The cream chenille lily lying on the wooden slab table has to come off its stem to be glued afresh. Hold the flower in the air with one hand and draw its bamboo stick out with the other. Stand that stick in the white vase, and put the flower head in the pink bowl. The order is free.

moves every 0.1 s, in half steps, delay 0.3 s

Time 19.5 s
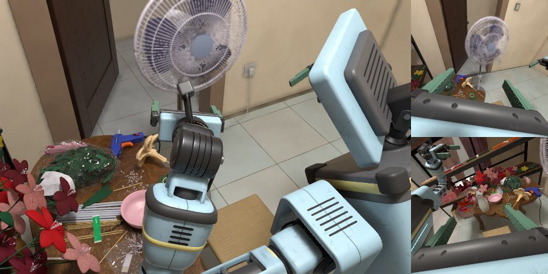C542 R573656472421533448451516585110e662700491 L490623405487532594599513510110e486671315

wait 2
L499502501
L496504501500500497500
L493506504500498494500
L488508505500498492500
L487510506499498490500
L484512509499498490500e497508508
L483514510499496487500e495510513
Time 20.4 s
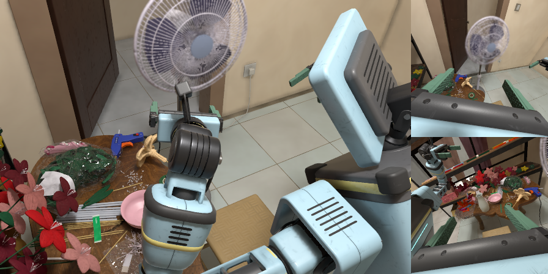C542 R573656472421533448451516586110e662700491 L489624406487532594599512510110e486672315

L481518512499496484500
L478522515499496484500
L477526516499496482500e498518510
L476528519498496480500e495520515
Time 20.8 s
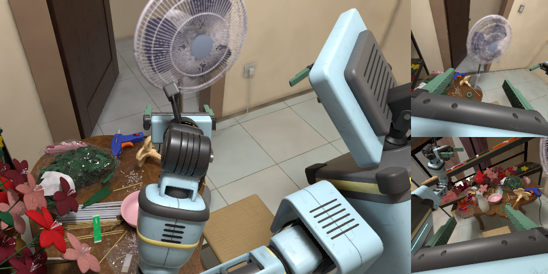C542 R573656472421533448451516586110e662700491 L486627408488533593599503512110e485674316

L475530523498496480500e495518515
L475534526498494477500e496518514
L476536527497494476500e496520514
L477540531497496476500e495520521
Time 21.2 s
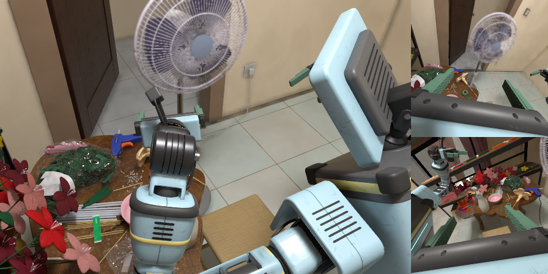C542 R573656472421533448451516586110e662700491 L482631411489535593599491515110e485677318

L478544536497496476500e495522524
L481548539496494474500e494520527
L484550542493494474500e494520527
L488554546493496474500e494518529
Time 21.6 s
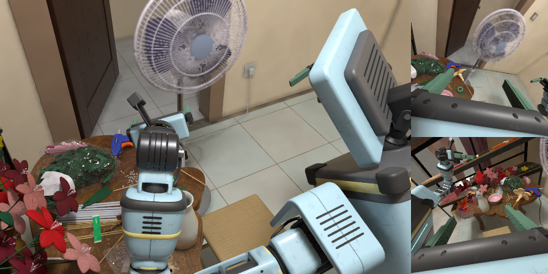C542 R573656472421533448451516586110e662700491 L476639416492539592595475519110e484681322

L491556549493496474500e496520531
L496558552490496474500e494518535
L500558554488496475500e494516538
L506560557490496477500
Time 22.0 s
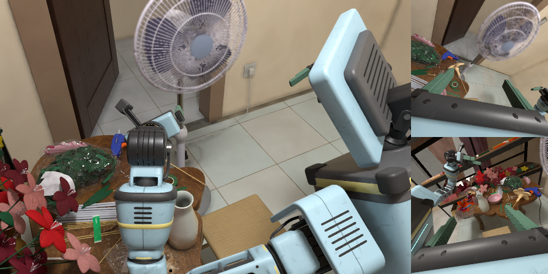C542 R573656472421533448451516586110e662700491 L472651427498544590586456524110e482685328

L510562559488496478500
L516564559485498478500
L520564560485498481500e495504542
L523564561484496482500e495500539
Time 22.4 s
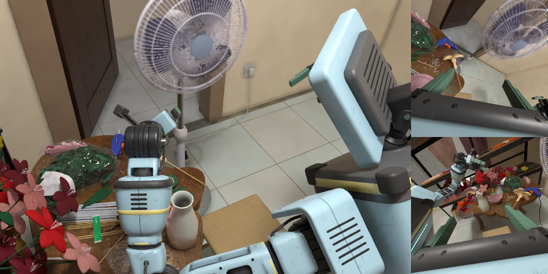C542 R572656472421533448451516586110e662700491 L472662437504551586577444530110e481689336

L526562558484496485500e496500544
L530564557482496486500e498500548
L533564554482496489500e498496548
L534562553482496492500e499492547
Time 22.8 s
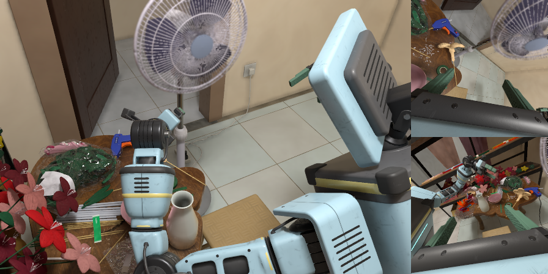C542 R572656472421533448451516586110e662700491 L476678452511560579566436539110e480690346

L534560550479496495500e499488547
L532558544480496496500e499486547
L531558540480494499500e501486545
L528558537481494503500e502482544
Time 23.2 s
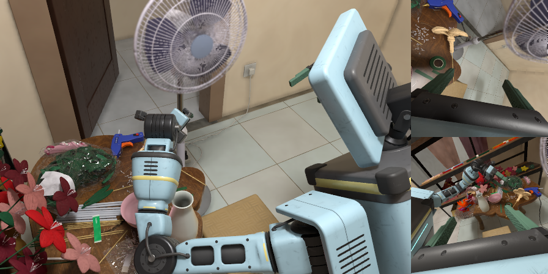C542 R572656472421533448451516586110e662700491 L482691462514568572559436549110e480689357

L524552532481494506500e502478541
L517552528481492506500e504476543
L513550523483492508500e504476540
L509544519484492512500e505474536
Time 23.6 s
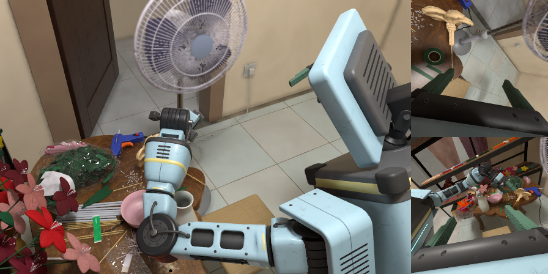C542 R572656472421533448451516585110e662700491 L490705473512579560556445561110e480686367

L502540514485492513500e505474536
L497536511487492515500e506472533
L491536508487492515500e506472530
L485530508488490516500e507470529
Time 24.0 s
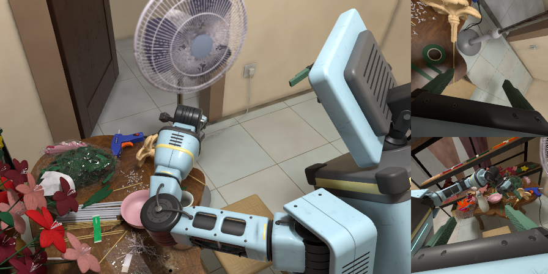C542 R572656472421533448451516585110e662700491 L493716478504587549555457572110e481681376

L481526506488490516500e508470530
L479520503491492517500e507470523
L473516500492492518500e506472519
L472512499494490517500e506474519
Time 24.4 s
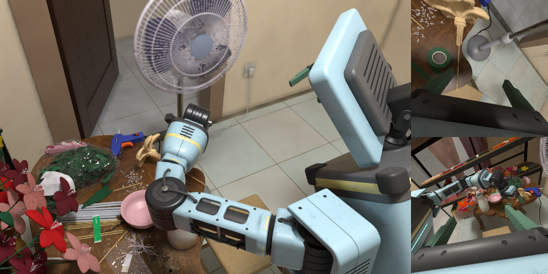C542 R573656472421533448451516586110e662700491 L491724480490591540554471579110e482674383

L469508499494490517500e508474520
L469504499495492518500e508474517
L469502496496492517500e506476513
L469500496496492514500e506478513
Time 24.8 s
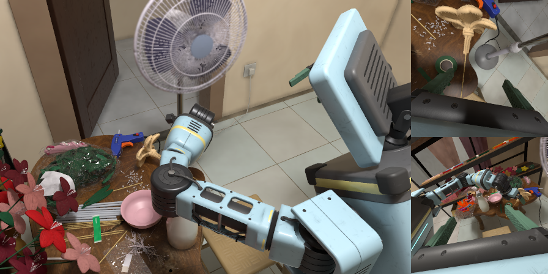C542 R573657472421533448451516586110e662700491 L486728480476591533552483584110e484668387

L470498497496494514500e507480510
L473496497498494513500e505484509
L476496497498496510500e505484509
L479496498498496510500e505486509
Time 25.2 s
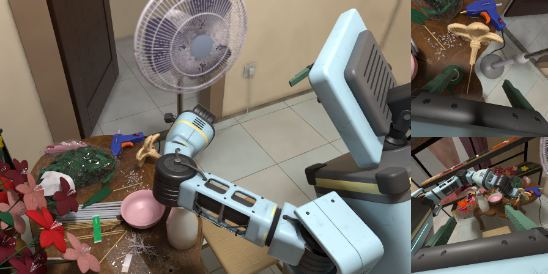C542 R573656472421533448451516586110e662700491 L479729480463589528548492588110e485663390

L482494498498496510500e504488504
L486494496498496507500e503490503
L490498498e501496501
L494498500500500503500e501496501
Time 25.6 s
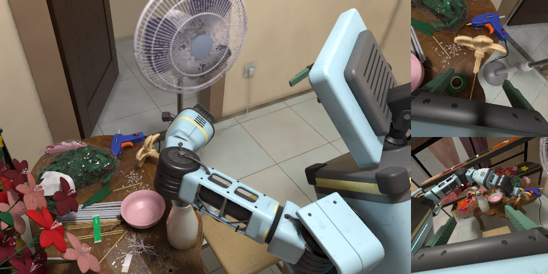C542 R572656472421533448451516585110e662700491 L474728479456586525546497589110e487660392

hold
L500500500
hold
hold
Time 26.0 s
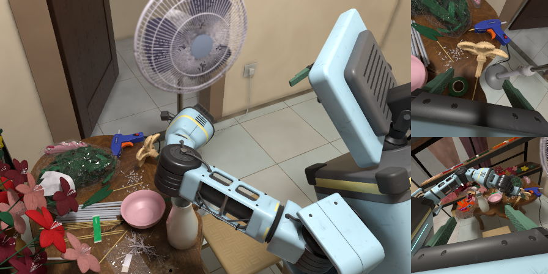C542 R573656472421533448451516585110e662700491 L471727479451584524544500590110e487658393

L493516504500500500460
L483532508500498500460
L475546512500498500460
L474548516501500499460
L474550513501500499473
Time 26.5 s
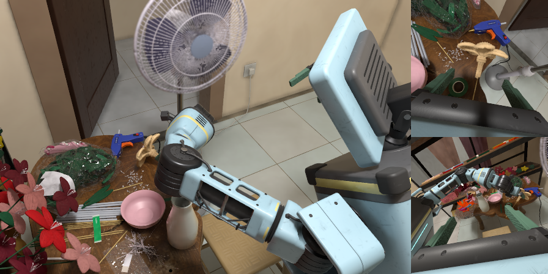C542 R573656472421533448451516586110e662700491 L470728479451584524544500590100e487659393

L477548513
L480540510
L484528509
L491514505
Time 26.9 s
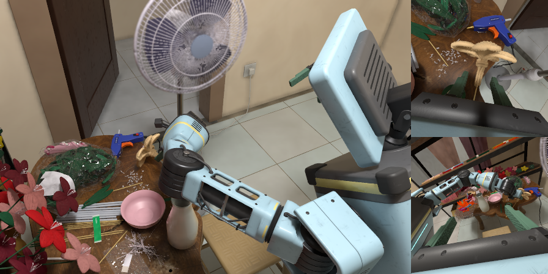C542 R573656472421533448451516586110e662700491 L465738482451584524543499590044e489666397

L499504501
hold
L499500499500500500464
hold
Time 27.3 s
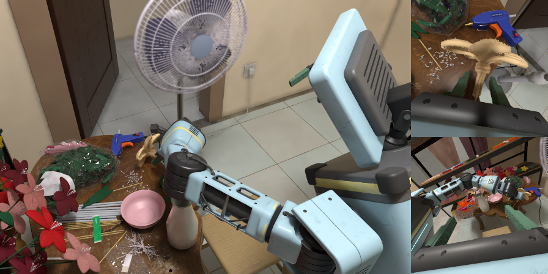C542 R572656472421533448451516586110e662700491 L461745484451584524543499590045e491670399

hold
hold
L500502500
hold
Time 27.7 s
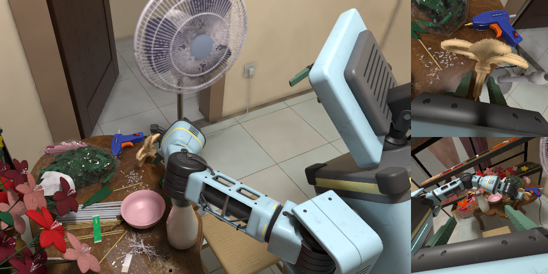C542 R573656472421533448451516586110e662700491 L461745484451584524543499590029e491670399

hold
hold
R497504497504498502460 L500488500
R495506494508494503460 L500474500
R495508491515490505460 L501460499
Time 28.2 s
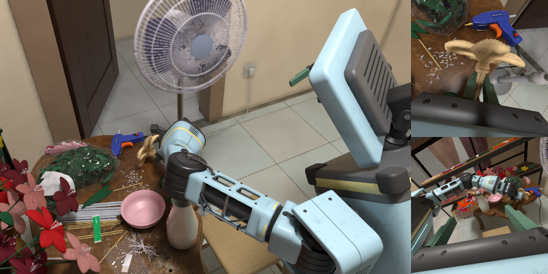C542 R573656472421533448451516586110e662700491 L461745484451584524543499590015e490670399

R496510490524486508460 L507454499e496466496
R496510490528482510469 L521450500500502494500e493466490
R495510491528482510500 L541452501502504487500e491470481
R493512490528482510500 L557458497505508479500
